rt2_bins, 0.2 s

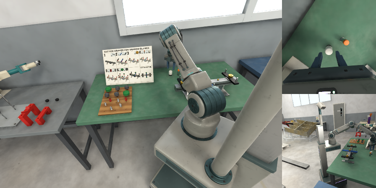R 503 -470 875, 0 0 -100, -100 -4 0, 44. Base. Camera -33 451 1451, 56 -54 -63, -74 -66 -9

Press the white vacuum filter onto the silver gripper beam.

0 129 128 113 128 128 128 153 128 128 128
